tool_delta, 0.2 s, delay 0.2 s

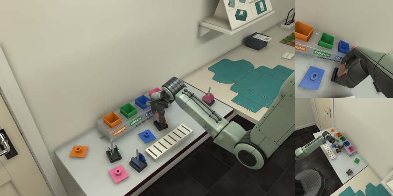R 26 767 843, 0 100 -2, -28 2 96, 41, tips 19 26 148, 31 90 150, 8 82 148, -14 50 69. Base. Camera 843, -2 62 79, 100 4 0

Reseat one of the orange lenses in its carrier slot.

R500499516501499500485t502509498i499492499m500500500r500501499 B500500500
